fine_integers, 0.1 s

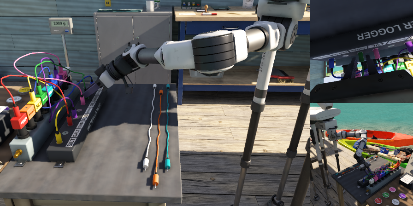R 836 -217 68, 75 -26 -61, 33 94 0, 28. Base. Camera 862 699 479, -26 -85 -46, -95 30 -1
83572,-21652,6827,3775,21970,-1818,2757,0,0,0

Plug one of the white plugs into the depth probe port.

81980,-21048,8026,3772,21971,-1811,2757,7,-1,-1
